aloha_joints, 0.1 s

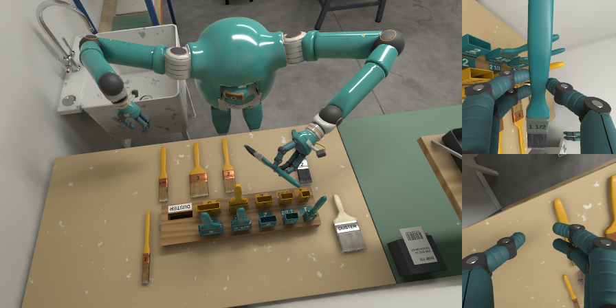R joints 128 131 -84 133 113 -100 -40, 286 -420 180, 1 0 -100, 33 94 0, 34, tips 0 -26 145, 12 25 146, -12 25 146. L joints 138 83 -115 119 -83 -5 -14, 569 66 258, 53 -81 -26, -20 -41 89, 17, tips 0 17 145, 12 -18 146, -12 -16 146. Torso joints 397. Base. Camera 906 -91 1010, -48 2 -88, 12 99 -5
[2.410, 1.454, -2.000, 2.082, -1.451, -0.086, -0.246, 0.13, 0.000, 0.017, 0.145, 0.012, -0.018, 0.146, -0.012, -0.016, 0.146, 2.226, 2.291, -1.458, 2.317, 1.970, -1.740, -0.702, 0.27, 0.000, -0.026, 0.145, 0.012, 0.025, 0.146, -0.012, 0.025, 0.146, 0.397, 0.000, 0.000, 0.000]

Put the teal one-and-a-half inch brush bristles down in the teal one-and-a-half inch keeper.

[2.483, 1.436, -2.130, 2.077, -1.303, -0.223, -0.462, 0.02, 0.000, -0.005, 0.135, 0.012, -0.001, 0.140, -0.012, 0.002, 0.139, 2.227, 2.289, -1.456, 2.317, 1.971, -1.741, -0.699, 0.27, 0.000, -0.025, 0.145, 0.012, 0.025, 0.146, -0.012, 0.025, 0.146, 0.397, 0.000, 0.000, 0.000]
